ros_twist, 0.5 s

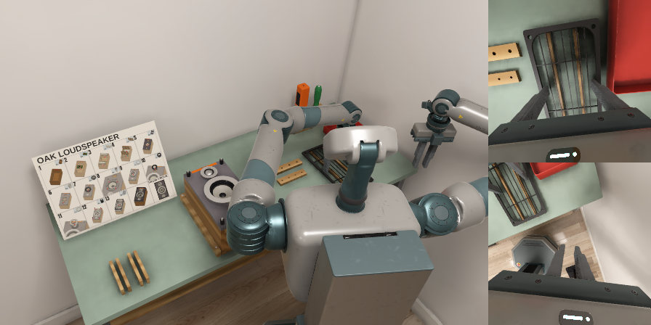R 440 -421 987, 0 0 -100, -9 -100 0, 24. L 626 -195 827, 0 1 -100, 42 -91 -1, 106. Base. Camera -590 330 1990, 73 -9 -68, -10 -99 2

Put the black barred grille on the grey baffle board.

right_twist: {linear: {x: 0.000, y: 0.000, z: 0.000}, angular: {x: 0.00, y: 0.00, z: 0.00}}
right_gripper: {position: 0.024}
left_twist: {linear: {x: 0.000, y: 0.001, z: -0.001}, angular: {x: 0.00, y: 0.01, z: 0.00}}
left_gripper: {position: 0.097}
cmd_vel: {linear: {x: 0.000, y: 0.000}, angular: {z: 0.000}}
